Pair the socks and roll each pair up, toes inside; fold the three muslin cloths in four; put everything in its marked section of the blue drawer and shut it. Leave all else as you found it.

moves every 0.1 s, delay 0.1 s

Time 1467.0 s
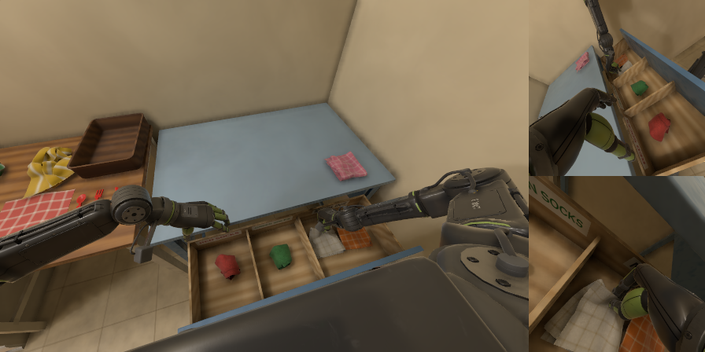C552 R566693328506598480474521594000t514535624i521548625m505550627r487547622l472549609e609578298 L459631299500600500404500471096t515511623i521396625m504396625r487395622l472397603e377576247 E485552

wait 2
Rt506540479i497479489m500487492r500502500l500502501
R500500499t503521491i499496497m499501497r500508500l498511501
R500501500t501496499i500516500m499515499r500518501l499521501
R499501500t501486500i500522500m499518500r500521501l500522499
Rt501481501i500522499m500516499r501513500
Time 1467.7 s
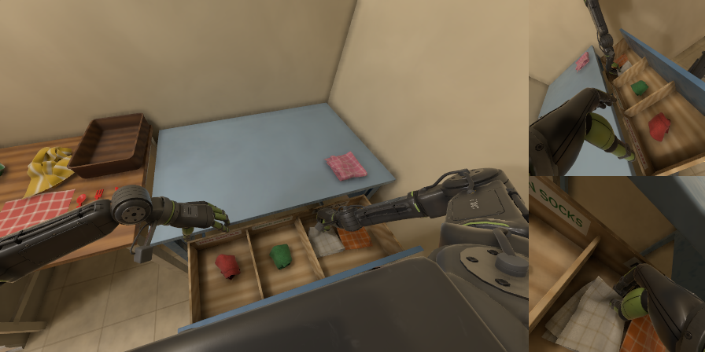C552 R566693328506598480474521594006t515537623i521556625m504559626r487559622l471564610e609578299 L459631299500600500404500471096t515511623i521396625m504396625r487395622l472397603e377576247 E485552

Rt500487501i500513500m500510499r500509499l501507499
Rt500496500i500504500m500504499r500505499
hold
Ri500498500
hold
hold
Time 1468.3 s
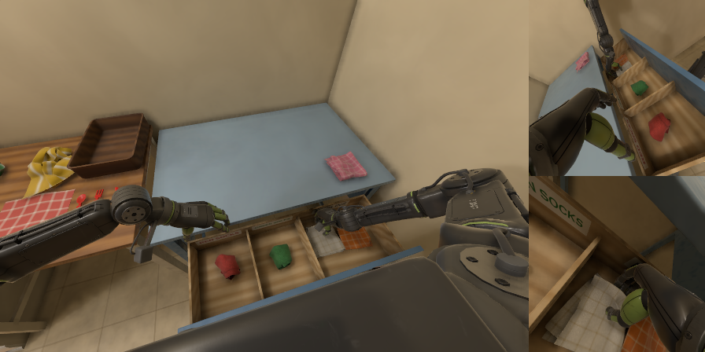C552 R565693328506598480474521594036t515521624i521572625m504572625r488572622l472574609e609578299 L459631299500600500404500471096t515511623i521396625m504396625r487395622l472397603e377576247 E485552

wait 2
R500497499
R500495499501500500500
R500493499502500501500
R500490499502501501500
R501487499502501501500
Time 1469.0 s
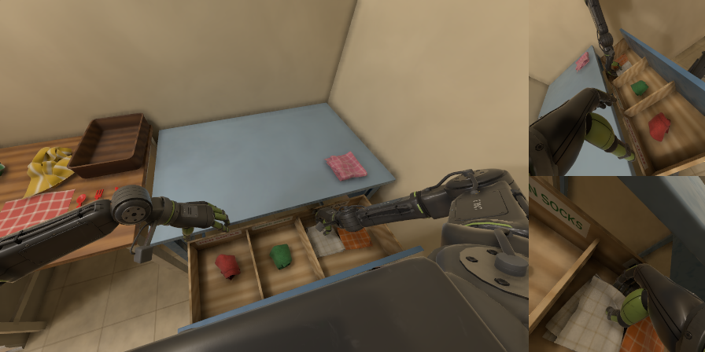C552 R565691328505598482474519595036t515521624i521572625m504572625r488572622l472574609e610578298 L459631299500600500404500471096t515511623i521396625m504396625r487395622l472397603e377576247 E485552

R502485498503500501500
R502482496504500501500
R502480495503500501500
R503480495503500501500
R503481495503500501500
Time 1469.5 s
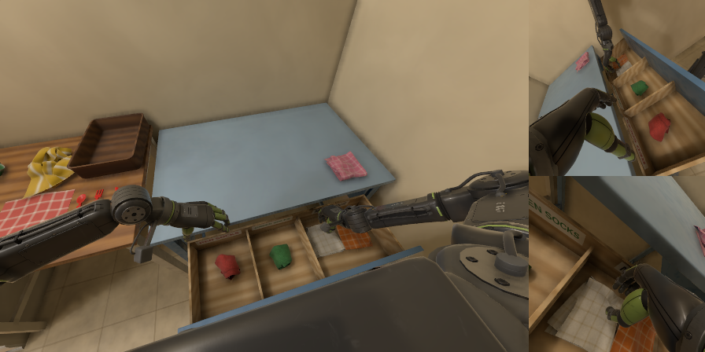C552 R566683327503599487474513596036t515521624i521572625m504572625r488572622l472574609e615573293 L459631299500600500404500471096t515511623i521396625m504396625r487395622l472397603e377576247 E485552

R504482494
R503484494502500500500
R502487495502500500500
R502490495
R502493497501500500500
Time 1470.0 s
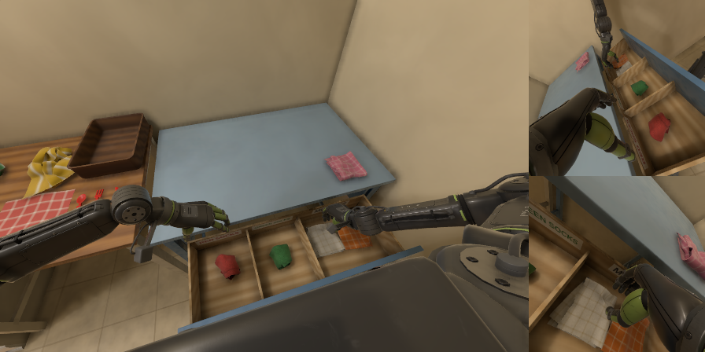C552 R568675324503600491474509596036t515521624i521572625m504572625r488572622l472574609e620568288 L459631299500600500404500471096t515511623i521396625m504396625r487395622l472397603e377576247 E485552

R501495498
hold
hold
hold
R501496499t500492500i500509500m500508500r500508500l501508500
R502493499500501500500
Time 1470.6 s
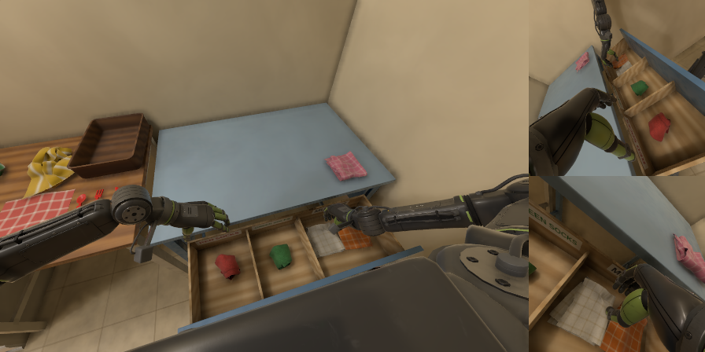C552 R569673324502600492474509596036t515521624i521572625m504572625r488573622l472575609e621566286 L459631299500600500404500471096t515511623i521396625m504396625r487395622l472397603e377576247 E485552

R504488500499502500500r500507500l500507500
R506483500499503500500
R509478501499505500500
R511473502498506500500
R513469505498507500500
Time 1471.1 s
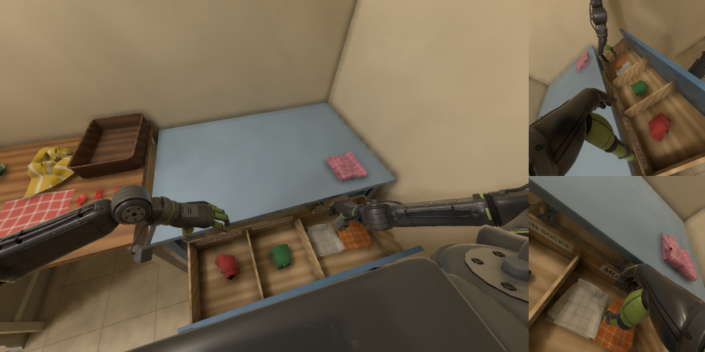C552 R572665324502599490480510597052t515513624i521581625m504580625r488581622l472583609e624561282 L459631299500600500404500471096t515511623i521396625m504396625r487395622l472397603e377576247 E485552

R515467507498508499500
R517465509497509499500
R518465511497510500500
R518468514498512500500
R518471516498513500500
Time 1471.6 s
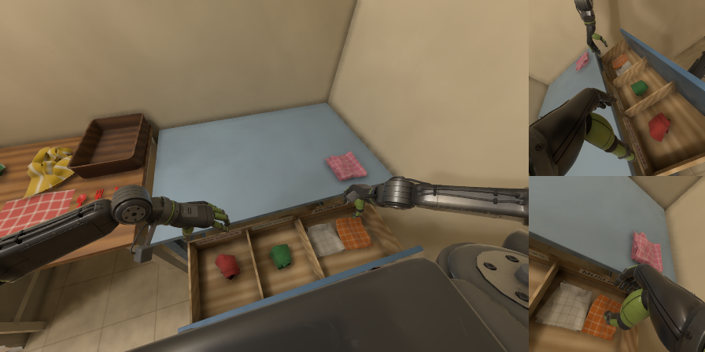C552 R581647330500599485497515599052t515513624i521581625m504580625r488581622l472583609e629553271 L459631299500600500404500471096t515511623i521396625m504396625r487395622l472397603e377576247 E485552

R518473519499514500500
R517476521499515500500
R516480523499516500500
R514483525499516500500
R514486526500516499500
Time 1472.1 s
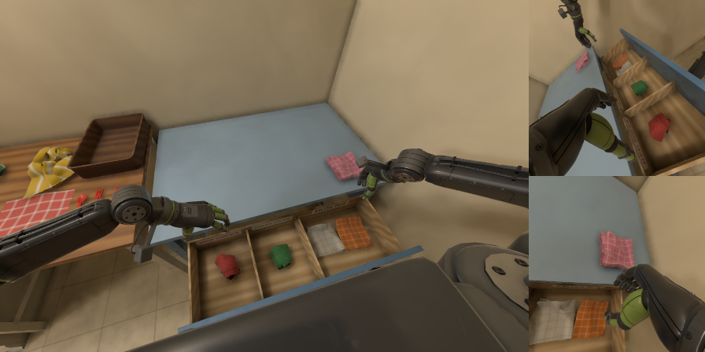C552 R591633343494598483528518594052t515513624i521581625m504580625r488581622l472583609e629552270 L459631299500600500404500471096t515511623i521396625m504396625r487395622l472397603e377576247 E485552

R512489527500517499500
R512491527500517499500
R511492526500517500500
R510494526501518499500
R508495526501517499500e490502525
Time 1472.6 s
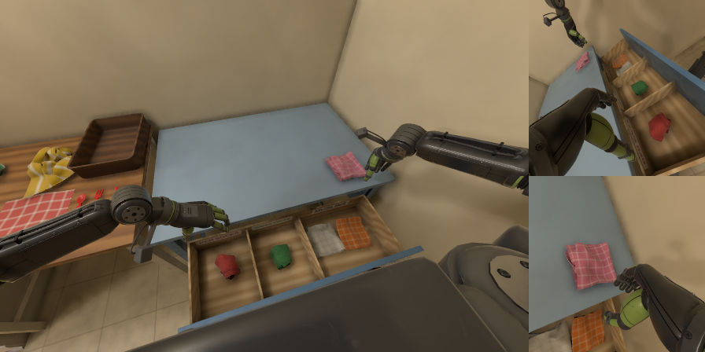C552 R597629356490598485554518582052t515513624i521581625m504580625r488581622l472583609e627554278 L459631299500600500404500471096t515511623i521396625m504396625r487395622l472397603e377576247 E485552

R507496525501517499500
R507497525501517498500
R506500523501517498500
R505501522501517498500
R504503522502517498500
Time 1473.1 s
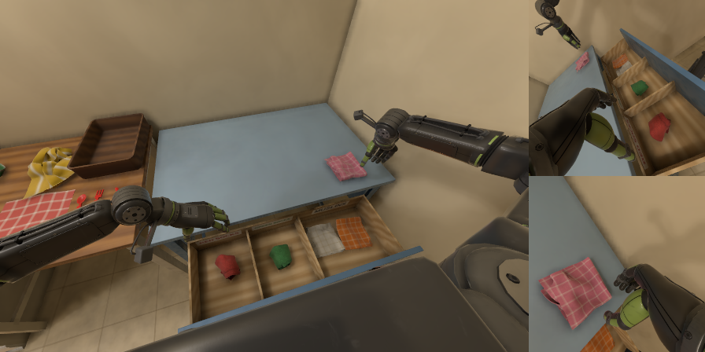C552 R601629370488599491578515561052t515513624i521581625m504580625r488581622l472583609e620556291 L459632299500600500404500471096t515511623i521396625m504396625r487395622l472397603e377576247 E485552

R502505521502516497500
R502505518501515497500e480505524
R501505516501513498500e481503521
R501504513502511498500
R500504509501508498500
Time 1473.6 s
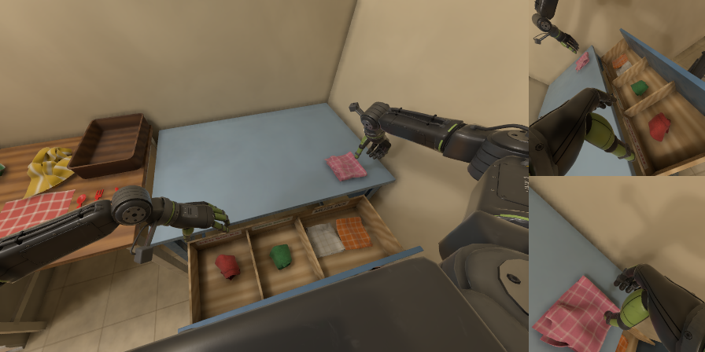C552 R603632381490599496592511537052t515513624i521581625m504580625r488581622l472583609e610559303 L459632298500600500404500471096t515511623i521396625m504396625r487395622l472397603e377576247 E485552

R500503505501506499500
R499502503501504499500
hold
hold
hold
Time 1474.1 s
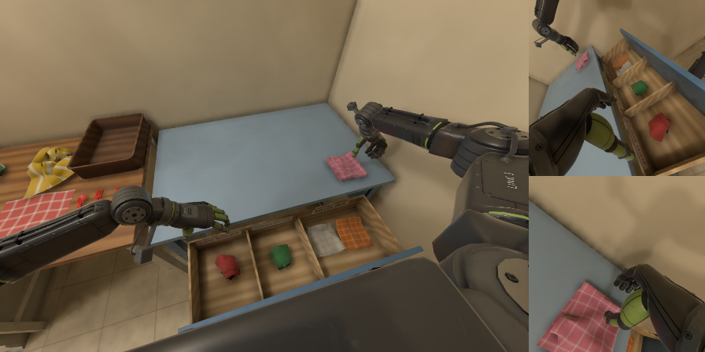C552 R603634384491600498595509529052t515513624i521581625m504580625r488581622l472583609e606561308 L459632298500600500404500471096t515511623i521396625m504396625r487395622l472397603e377576247 E485552

hold
hold
R500498499
hold
hold
R499498498
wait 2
R500500499
R500502499
R499505499500501500500
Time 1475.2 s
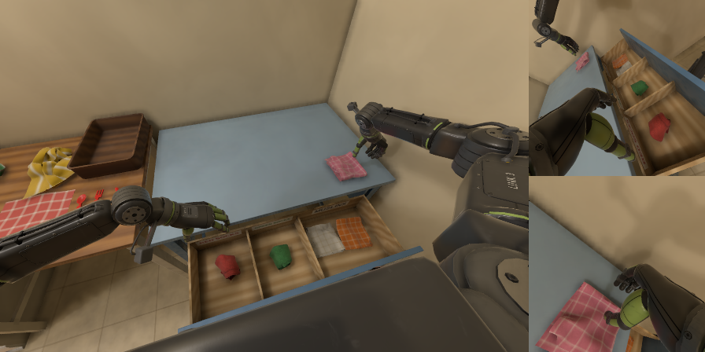C552 R603634384491600498595509529052t515513624i521581625m504580625r488581622l472583609e606561307 L459632298500600500404500471096t515511623i521396625m504396625r487395622l472397603e377576247 E485552

R499507499500502499500
R499510499500502499500
R499512499500502499500
R499513499500502499500
R500513499500502499500
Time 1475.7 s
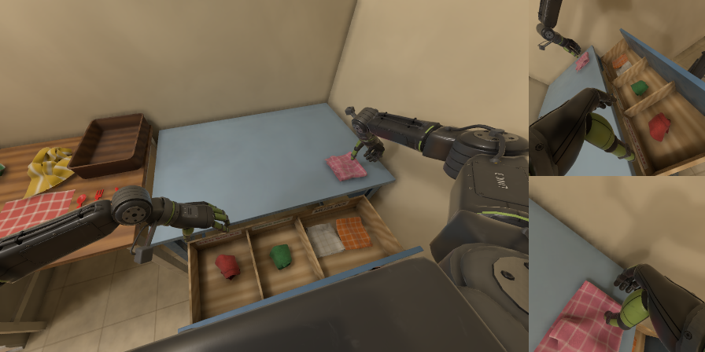C552 R603640384492600498596508527052t515513624i521581625m504580625r488581622l472583609e604563309 L459632298500600500404500471096t515511623i521396625m504396625r487395622l472397603e377576247 E485552

R499511499500502499500
R499509498500502500500
R500505499
R500502499
R499500499501500499500
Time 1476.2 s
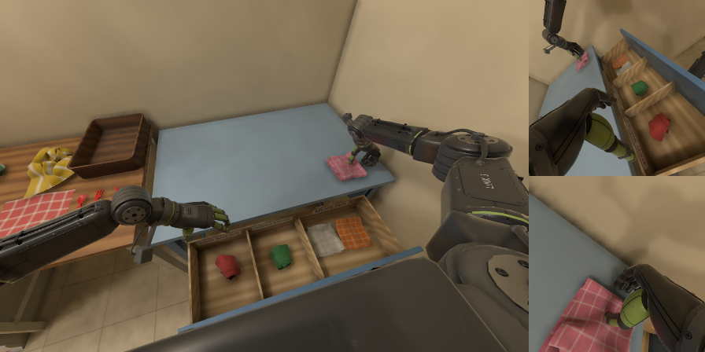C552 R604646384493600498597508524052t515513624i521581625m504580625r488581622l472583609e601566310 L459632298500600500404500471096t515511623i521396625m504396625r487395622l472397603e377576247 E485552

hold
hold
hold
R499501498
R499504498
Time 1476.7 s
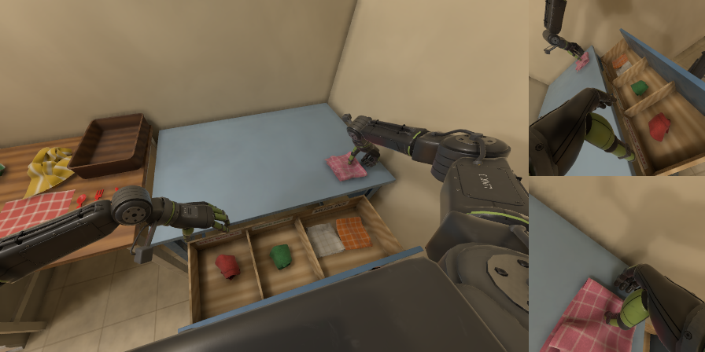C552 R603646384494600499597507524052t515513624i521581625m504580625r488581622l472583609e601567310 L459632298500600500404500471096t515511623i521396625m504396625r487395622l472397603e377576247 E485552

R499505499
R500503499
R500501499
R499500499
R499501499t500500501i500500501
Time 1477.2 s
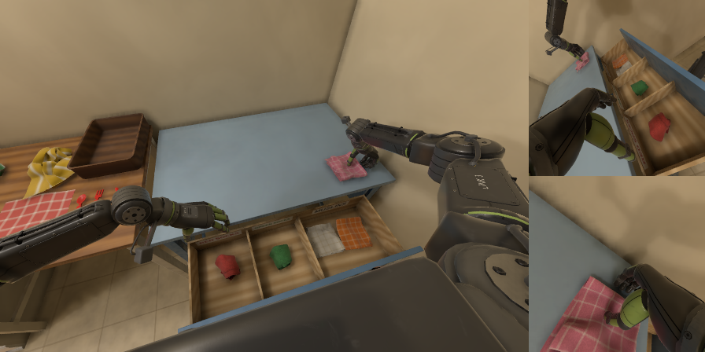C552 R603649384494600499597507524052t515513624i521580625m504580625r488581622l472583609e600568311 L459632298500600500404500471096t515511623i521396625m504396625r487395622l472397603e377576247 E485552

hold
hold
R499502498499500501500
hold
hold
hold
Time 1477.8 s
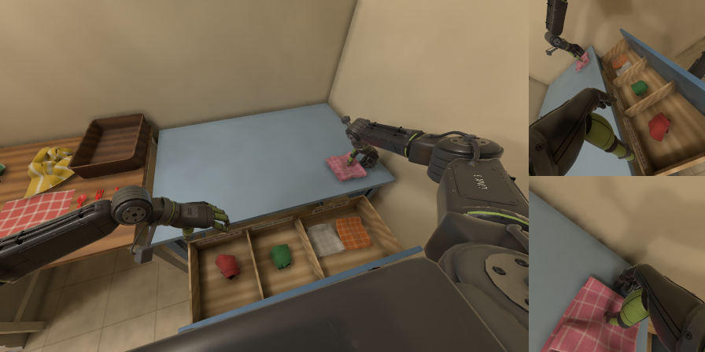C552 R604649385494600499597506523052t515513625i521580626m504580625r488581622l472583609e600568311 L459632299500600500404500471096t515511623i521396625m504396625r487395622l472397603e377576247 E485552

hold
R499501498t500505500i500495500m500496501r500495500l500496500
hold
Rt500505500m500495500r500495500l500496500
Rt500505500i500495500m500494500r500495500l500496500
Rt500505500i500494500m500494500r500495500l500496500
Rt500505500m500495500r500495500l500496500
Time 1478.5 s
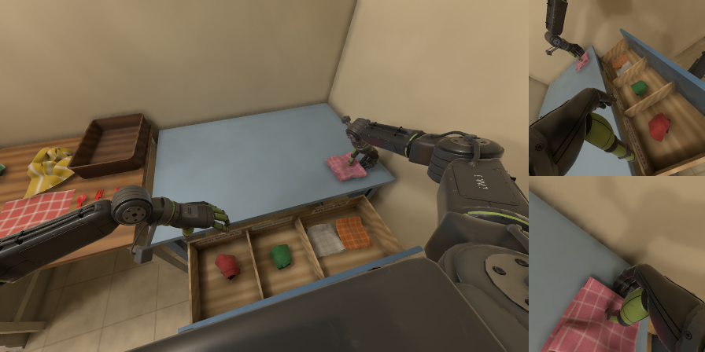C552 R604649385494600499597506523041t515520625i521578626m504573626r488574622l473577609e600568311 L459632299500600500404500471096t515511623i521396625m504396625r487395622l472397603e377576247 E485552

Rt500505500i500494500m500494500r500495500l500496500
Rt500505500i500493500m500494500r500495500l500496500
Rt500506500m500494500r500495500l500495500
Rt500506499i500493499m500494499r500495500l500495500
Rt500506499i500492499m500494499r500495500l500495500
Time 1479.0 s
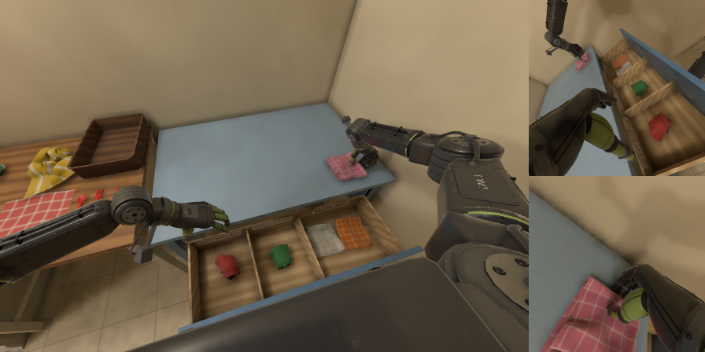C552 R604649384494600498597507523025t515527625i521571626m504564626r488566622l473571609e600568311 L459632299500600500404500471096t515511623i521396625m504396625r487395622l472397603e377576247 E485552

Rt500505500m500495500r500495500l500495500
Ri500495500m500496500r500495500l500495500
Rt500504500i500496500m500496500r500495500l500495500
R500501499t500506499i500496500m500495500r500495500l500494500
Ri500495500m500495500r500494500l500494500
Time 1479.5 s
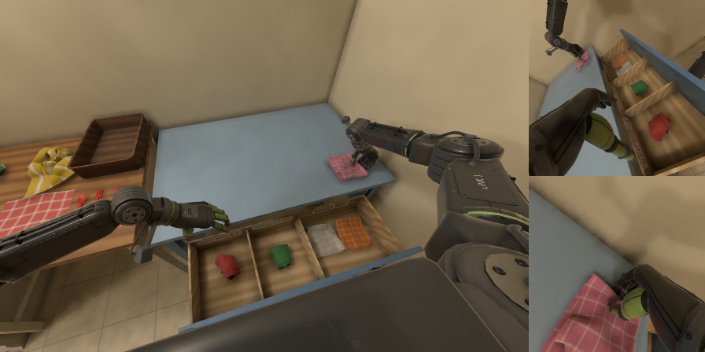C552 R603649384493600498597507523013t515532625i521562625m504557625r488558622l473563609e600568311 L459632299500600500404500471096t515511623i521396625m504396625r487395622l472397603e377576247 E485552

Rt500506500i500495500m500495500r500494500l500494500
Rt500505500i500495500m500494500r500494500l500494500
Ri500494500m500494500r500494500l500494500
Rt500501499i500494500m500493499r500495500l500494500
R499502498i500493499m500497499l500495500
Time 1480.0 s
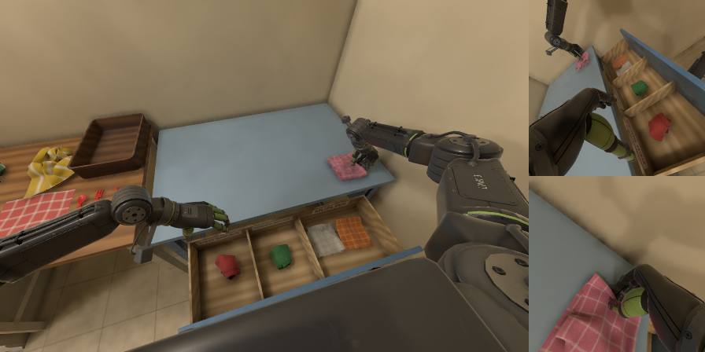C552 R604649385493600498597507523005t515534625i521556626m504551627r487549622l472552610e600568311 L459632299500600500404500471096t515511623i521396625m504396625r487395622l472397603e377576247 E485552

Rt500502499i500492499
Ri500492498
R499501498t500505499i499496499m500497499
Rt502522493i498490496m501493497
Rt505537483i497482491m501488494
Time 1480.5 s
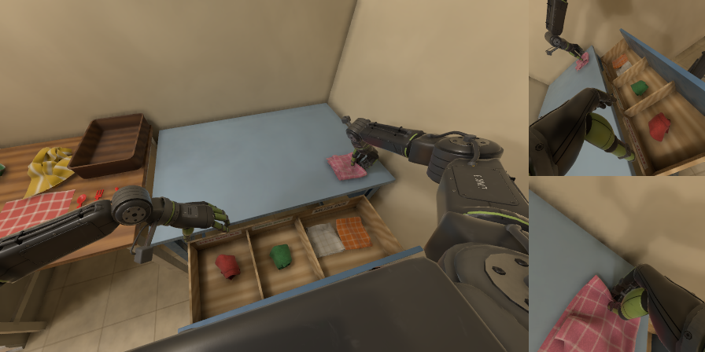C552 R604649385493600498597507523004t515532625i521552626m504550626r487547622l472549610e600568311 L459632299500600500404500471096t515511623i521396625m504396625r487395622l472397603e377576247 E485552

Rt507546474i497476487m502486492
R499501498i497475487
hold
Rm503485492
Rt507543475i497473486
